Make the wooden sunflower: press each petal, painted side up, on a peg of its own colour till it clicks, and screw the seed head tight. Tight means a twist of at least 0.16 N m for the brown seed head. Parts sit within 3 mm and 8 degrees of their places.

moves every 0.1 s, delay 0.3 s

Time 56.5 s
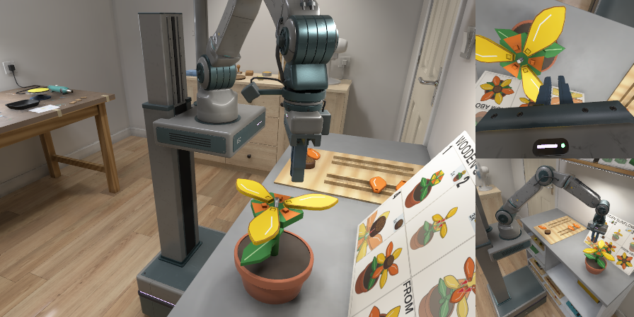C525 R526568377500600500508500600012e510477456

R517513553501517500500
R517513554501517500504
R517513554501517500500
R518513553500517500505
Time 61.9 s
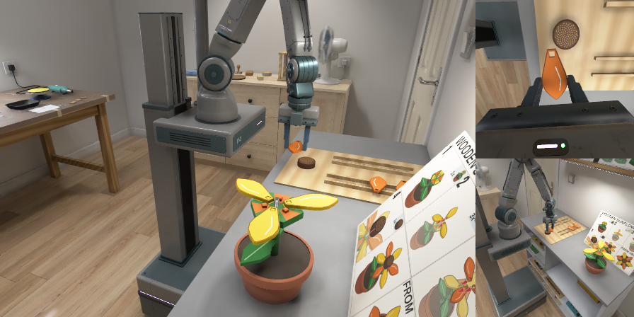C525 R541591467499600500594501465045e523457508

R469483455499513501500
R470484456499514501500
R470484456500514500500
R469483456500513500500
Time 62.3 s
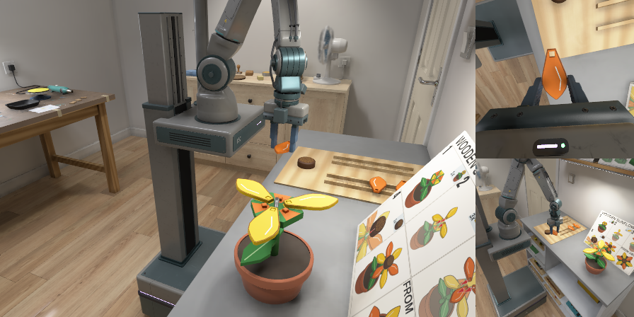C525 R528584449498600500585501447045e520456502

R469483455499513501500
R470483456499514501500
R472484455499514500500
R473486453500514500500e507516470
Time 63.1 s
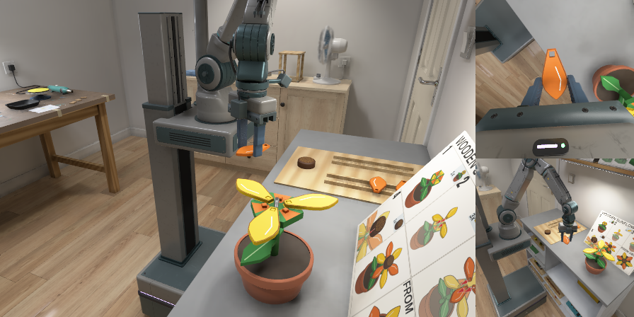C525 R503570412498600500558501418045e520463483

R495497445499514500500
R498499445499514500500
R499500444499514500500
R500501446499513500500
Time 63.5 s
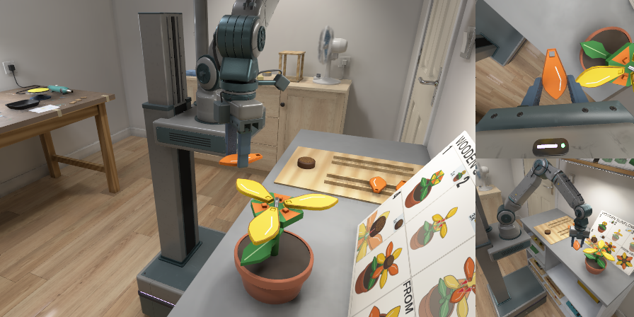C525 R497567390497600500540502408045e522473467

R500503455499512500500
R501505467499509500500
R501503482499505500500
R501501493499502500500
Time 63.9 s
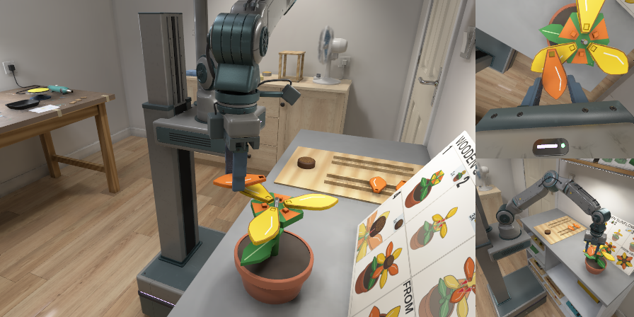C525 R496567367496600500521501402045e520488450

hold
hold
R500504501
R500508501
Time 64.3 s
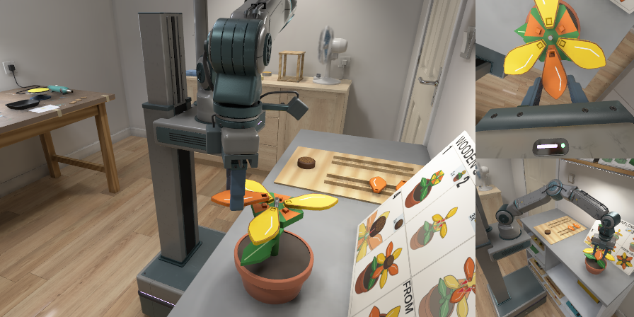C525 R497568358496600500512501401045e517496443

R501508501
R501506500
R500505500
R499505500
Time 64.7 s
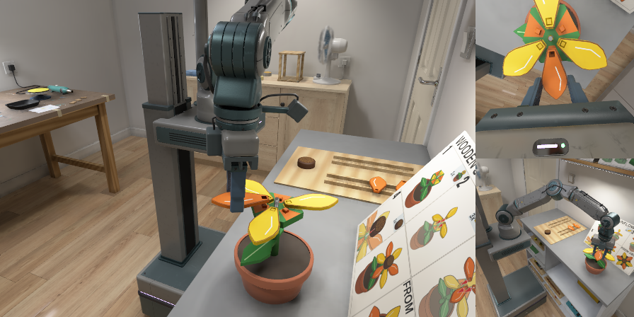C525 R497570358496600500512500401045e517496443

R499505500
R500504500
R500503500
hold
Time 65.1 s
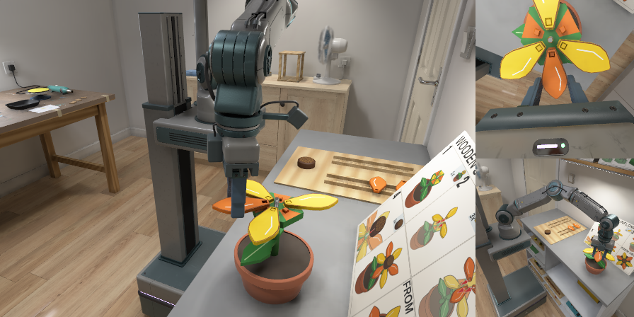C525 R497572358496600500512500401045e518497443

hold
hold
R500503500500500500510
hold
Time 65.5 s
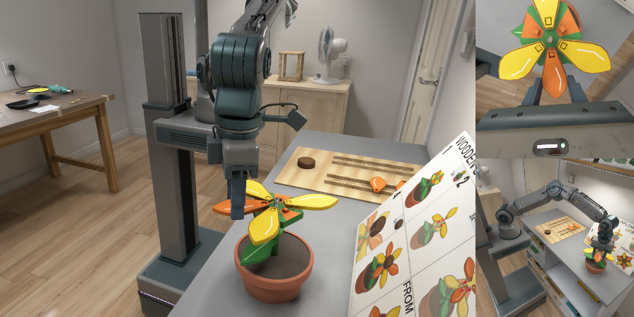C525 R497573358496600499512500401045e518497443

hold
hold
R500495501
R500489500
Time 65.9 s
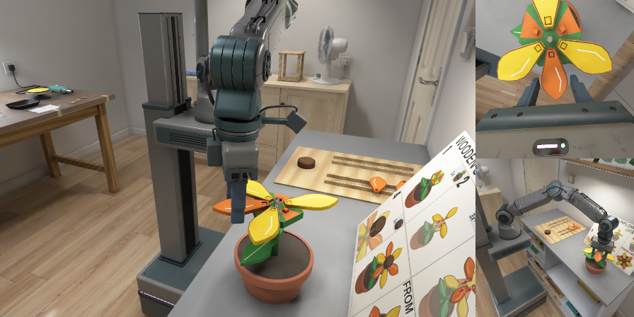C525 R497574358496600499512500401055e518497443

R506486501
R515490502500500499500
R524496503501500497460
R526499504501500497460e510502504
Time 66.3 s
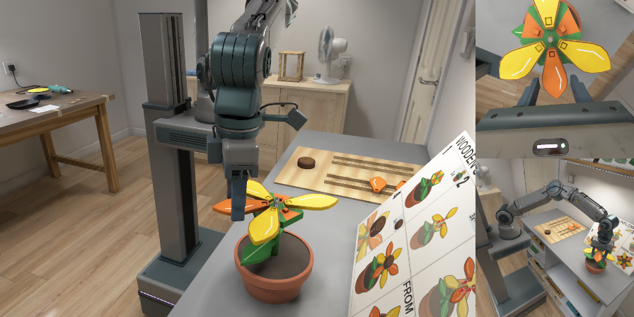C525 R497572358496600499512500401055e517497443

R521502503500500498460
R513505502500500499485
R505508500
R500511500
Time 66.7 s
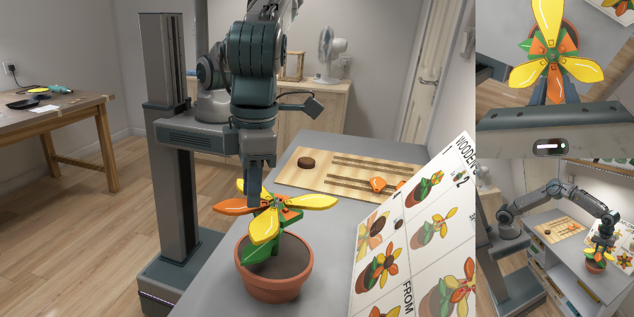C525 R505569359499600500512500401015e520496445

R500513500
R500516500
R500518500
hold
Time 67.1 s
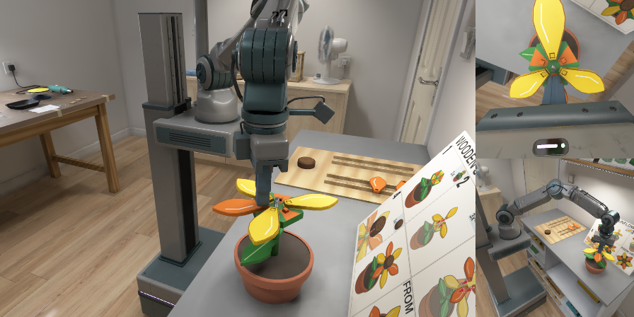C525 R508571360500600500512500401000e522497445

hold
R500504500
R501490502501500500510
R506479508500497500500
R513474518499494500521
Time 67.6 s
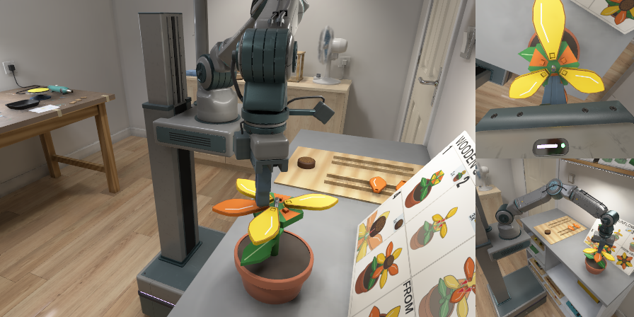C525 R508571360500600499513499401000e522497445

R523484530499491500500
R531495538499489500516
R536501543499488501500
R538504543499488501511e523480539
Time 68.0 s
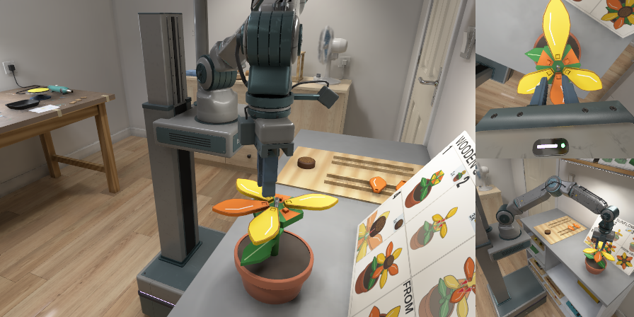C525 R510565363500600499516499401030e523492449

R540507540499488501500
R542509537499488501505
R542511534499488501500
R543514532500488501500
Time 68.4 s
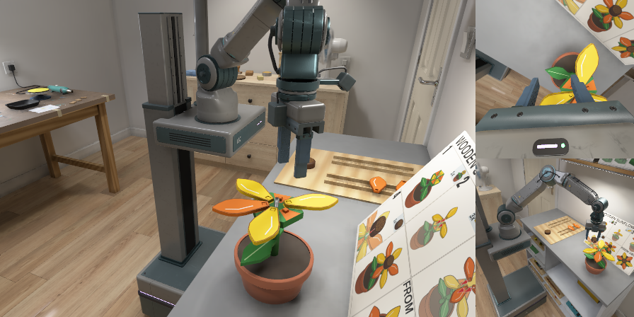C525 R524564379499600497532498405057e532481465

R545517529500488501500
R547518528499489501500
R546518527499489501500
R546519527499488501500
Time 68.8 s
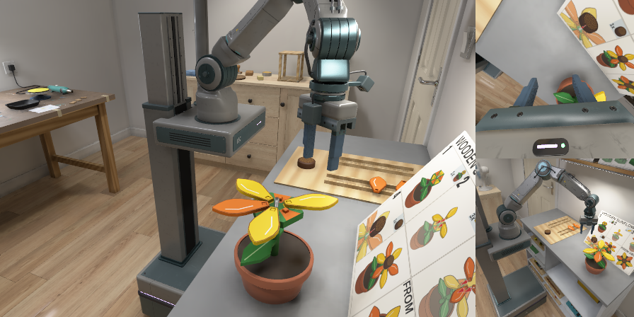C525 R542569394498600496548497412062e538477478

R546519526499488501500e520511518
R546519526499488501500
R546518526499489501500
R545518526499489501500
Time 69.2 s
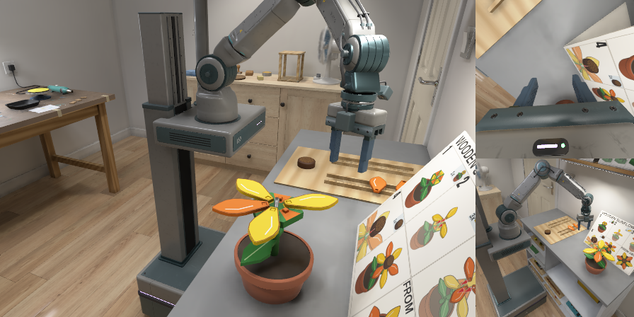C525 R561576405498600494562497422062e545479486

R546519526499488501500
R546519527499488501500
R546519527500488502500
R545519526500488502500
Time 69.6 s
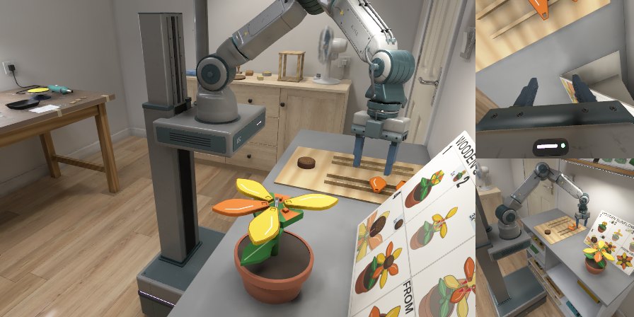C525 R580584416497600492574497433062e553485493

R545520526499488501500
R543520525499489501500
R534521520499490501500
R523521512500492501500
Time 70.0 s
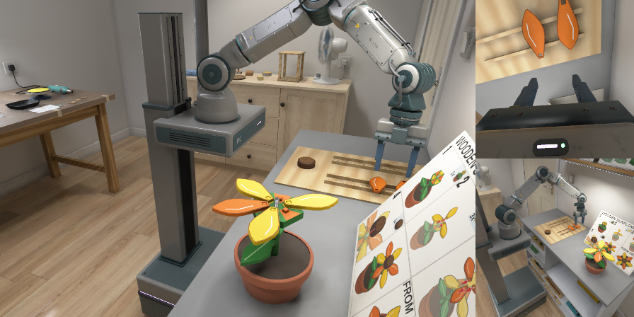C525 R599592427495599491585499447062e560493498

R511514505500495500500
hold
hold
hold
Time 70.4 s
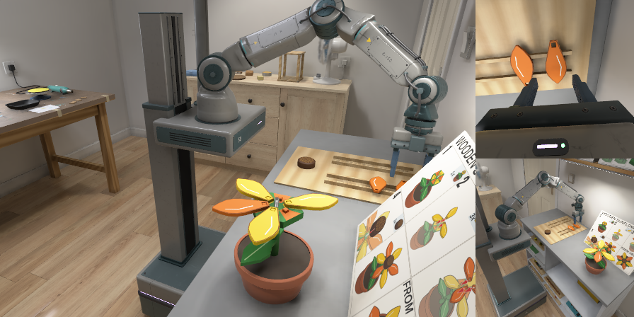C525 R614601435495599489592500460062e566502501

hold
hold
R499509501500501500497
R498517501500502500500
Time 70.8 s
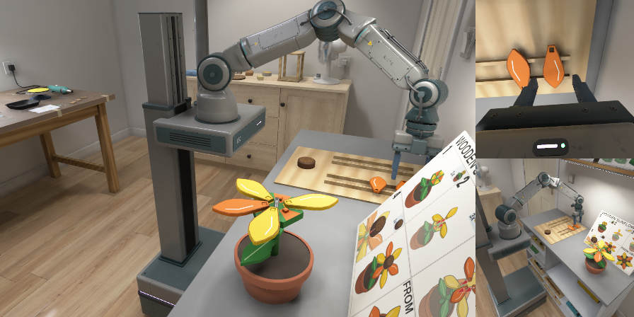C525 R615602435495599489592500462062e566503501

R498521500
R499516499500501500500
R499510499
R500504500500500500473
R500500500
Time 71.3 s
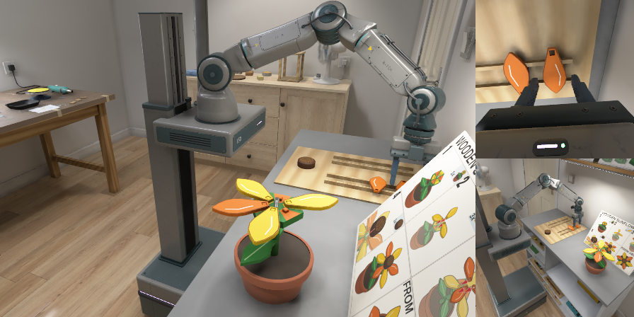C525 R614607435495599489592500460059e567505500

hold
R500499500
hold
hold
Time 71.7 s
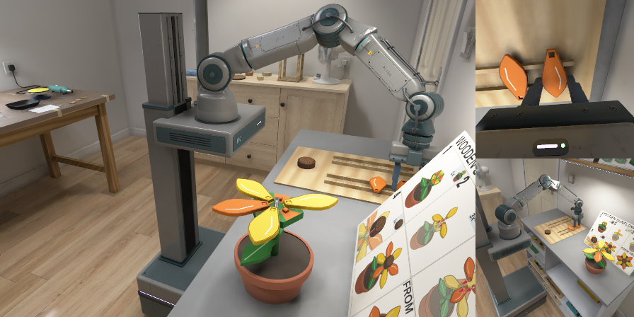C525 R614610435495599489592500460044e568507500

hold
R497483498500498500500
R491466494500496500500e491478503
R479459485500493499500e485470498
R469464476500490500500
R463467471500488500500
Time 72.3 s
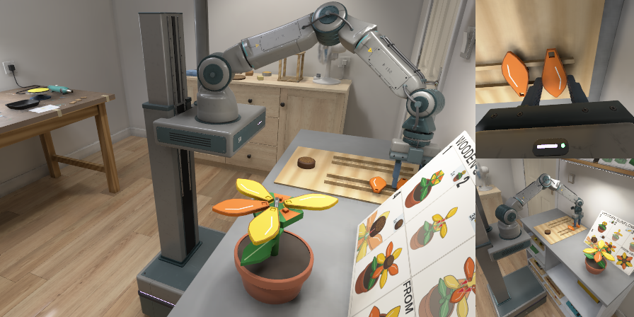C525 R613605435495599489592500461044e567505500

R462467471500487500500
R461468471500488500500
R461468471500488500500
R461468471500488500500
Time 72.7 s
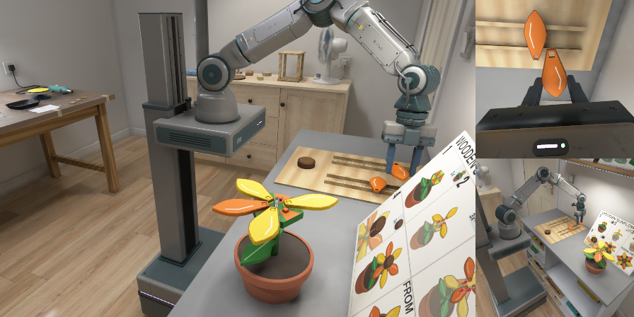C525 R600591425498599488597499475044e560492497

R462467471500488500500
R462467471499488500500
R462468471499488500500
R461470470499488500500
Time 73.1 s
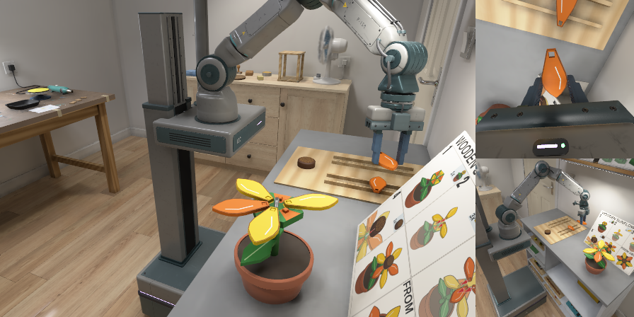C525 R584577413500599488600499493044e549481490

R461472467500488500500
R461477464500488500500
R462483461499487499500
R463491459499487499500
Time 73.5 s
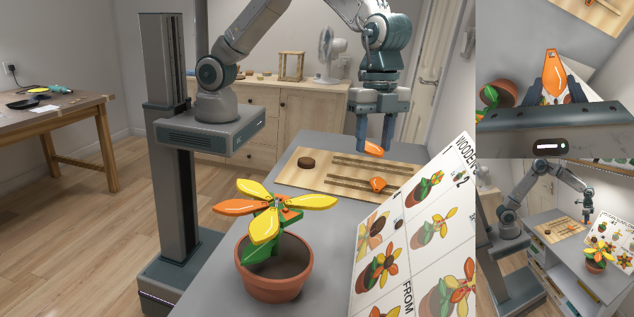C525 R568564401502599488599499510044e537473484

R463496456499487500500
R465503454499488500500e488516467
R466508454498488500500
R467510454498488499500
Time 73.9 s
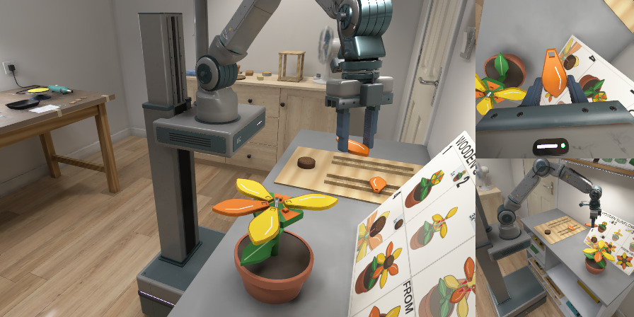C525 R553558385505599488596499528044e528472474

R467510453498488499500
R467511453498488500500
R468512455498489500500
R474512462498490500500
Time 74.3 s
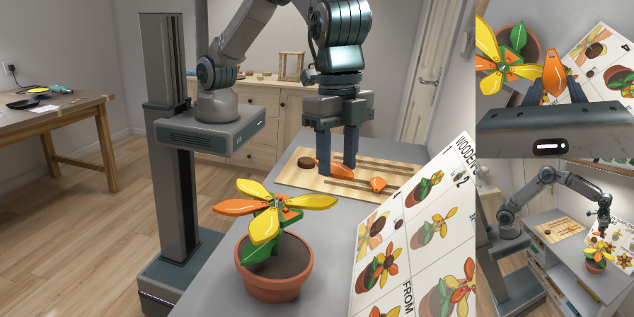C525 R539561366507599488589499545044e522480459

R479511472499492499500
R490507485499495500500
R497502495
R501499500
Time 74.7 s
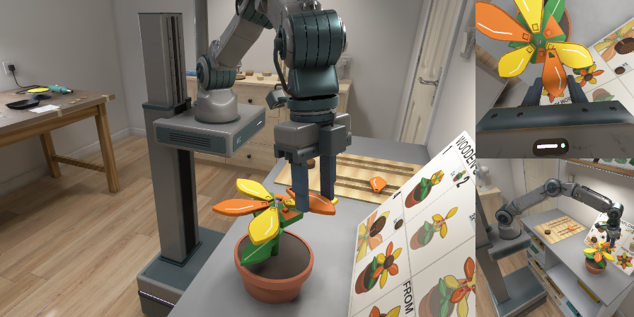C525 R527566349509599487581500558044e513492444

hold
R500501500
R501505500
R501509501
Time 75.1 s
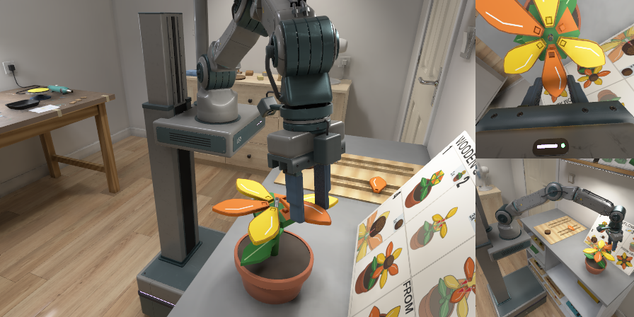C525 R525567346509599487580501560044e511496440

R501509500
R501507500
R500505500
R500505500
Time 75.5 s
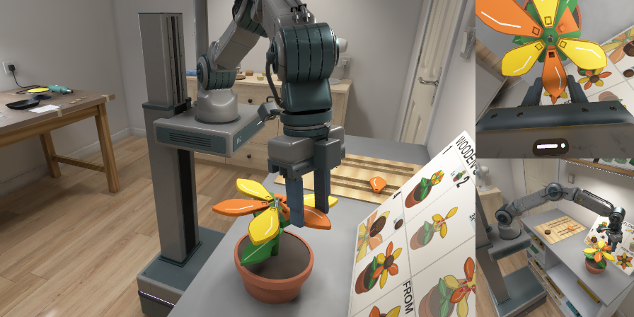C525 R525570346509599487580500560044e511497440

R500505500
R500505500
hold
hold
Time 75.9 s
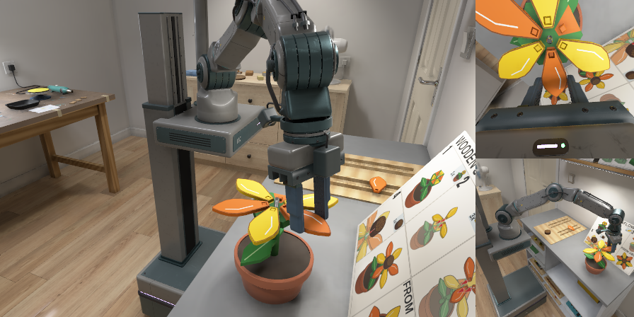C525 R525572346509599487580500560044e511497440

R500502500501500499510
hold
hold
hold
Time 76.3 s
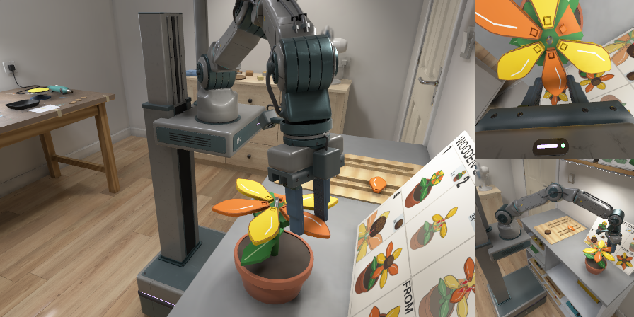C525 R525573346509599487580501560044e512498440

R500498501
R500490500
R499483501500500501500
R493487509503500503500
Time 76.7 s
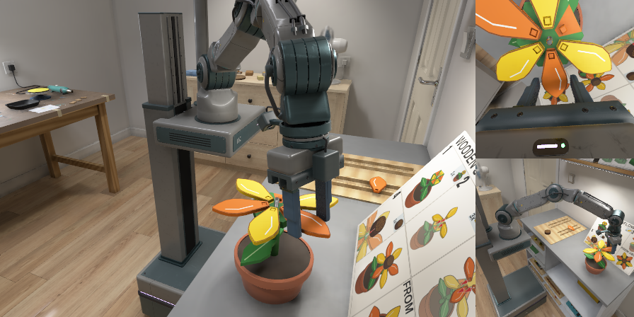C525 R525573346510599487580500560054e511498439

R487496517507500505460
R483502521509500507460
R484503520509500507460
R489505514506500504482
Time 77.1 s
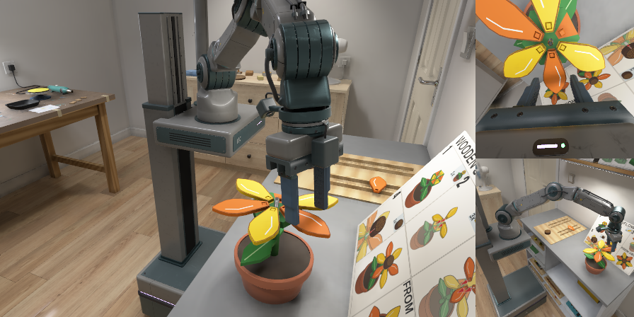C525 R523569348507599490580500560054e511496440

R495507507
R498510502
R500512500
R500514500
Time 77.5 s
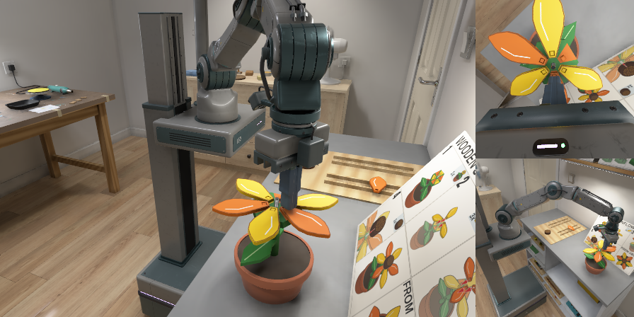C525 R518570355500600500580500560000e511495441

R500517500
R500518500
hold
hold
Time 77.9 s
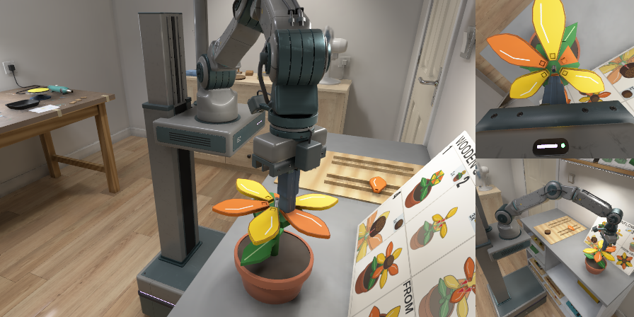C525 R518571355500600499580500560000e512495441

R500504500
R501490501501499500510
R506480506500495500500
R512474514499490500517
R521484523500485500500e512478521
R528495529500482500515
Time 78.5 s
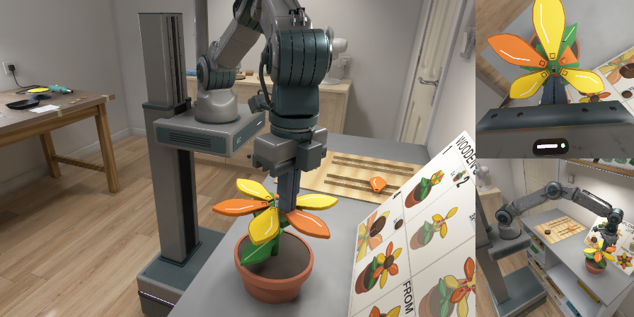C525 R518571355500600501580500561010e511495442

R531501534500481500500
R531502534500480500510
R530505533500480500500
R530507533500480500507
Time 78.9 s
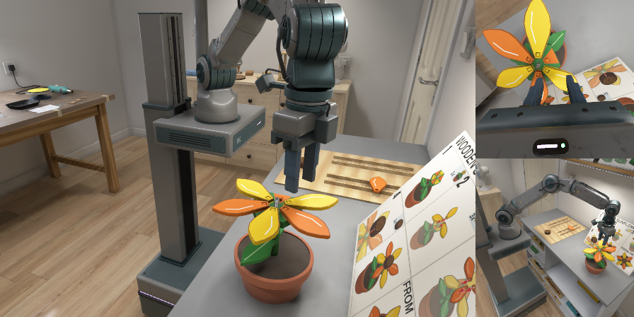C525 R525564364500600500567500575042e515486449

R529508533500480500500
R529509533500480500500
R529512532500481500500
R529513532500481500500
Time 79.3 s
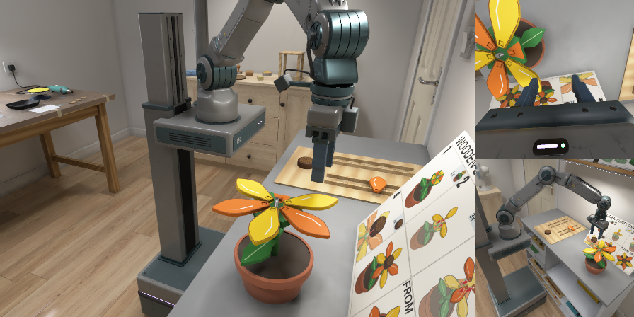C525 R538566378500600500543500590059e519478459

R529514532500480500500
R528515531500480500503
R529516532500481500500
R529516532500481500500
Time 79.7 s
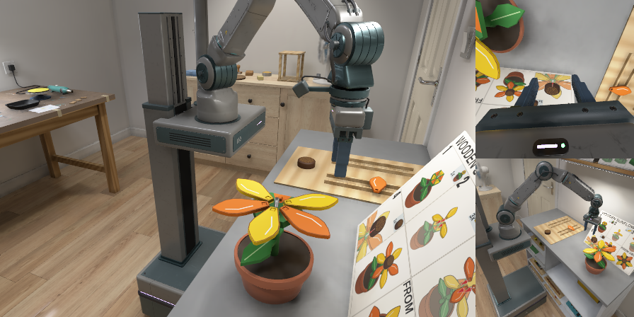C525 R550570391500600500516500599059e522474466

R529516532500480500500e512500511
R528516531500480500500e513502510
R528516531500481500500
R528516532500481500500
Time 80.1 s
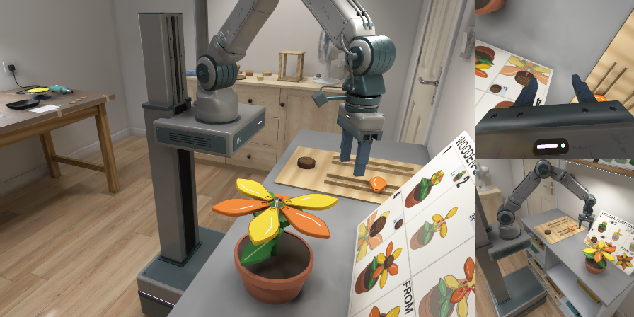C525 R562577404500600500487500599062e526473471

R528516532500480500500
R528516532501480500500
R529516531501481500500
R528516531500481499500
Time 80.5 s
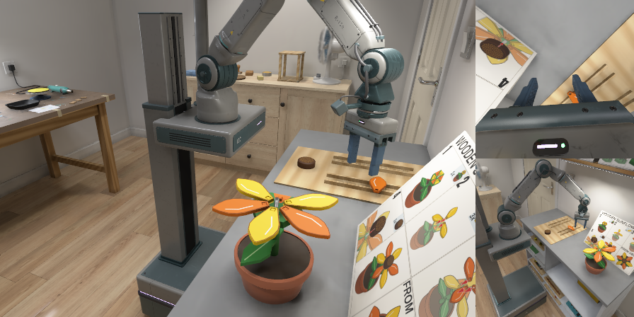C525 R574584417500600499460500592062e531474475

R529516532500480499500
R528516531500480500500
R527517530500480500500
R526518528500481499500
